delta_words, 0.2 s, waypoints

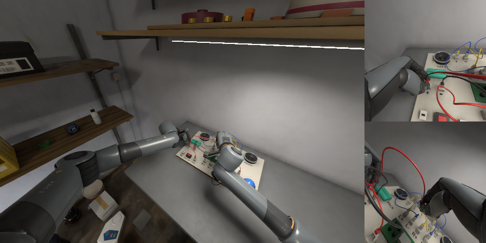R 199 487 471, 10 86 49, 17 -50 85, 0, tips 17 37 123, 24 53 126, 6 44 120, -14 43 56. L 40 562 545, 45 89 -12, -13 -7 -99, 0, tips 16 -41 122, 25 -59 125, 6 -47 122, -14 -43 56. Base. Head 0 36. Camera 1472, 0 59 81, 100 0 0

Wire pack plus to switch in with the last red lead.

R right 1t509527489i498478490m500496498r500500500 L left 1 down 3 tipaway 0 open 2t500504500i500496500m500495500r500501500 B500500500
